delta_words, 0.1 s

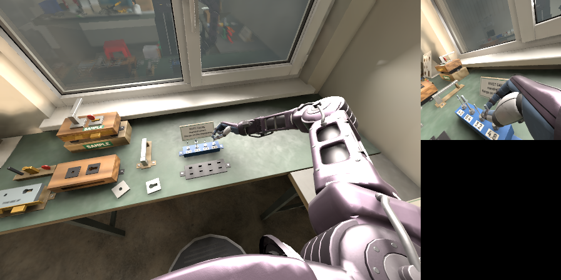R 18 527 432, -75 50 -43, -49 2 87, 0, tips 13 33 104, 14 47 105, 6 37 58, -8 34 52, -18 33 47. Base. Head -14 52. Camera 1372, 0 79 62, 100 0 0

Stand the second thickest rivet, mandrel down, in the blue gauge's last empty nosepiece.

R down 3 near 2 tipnear 1 tipright 1 open 1t501504499i500497499m500500501r500500501l500500501 B500500500 E501500
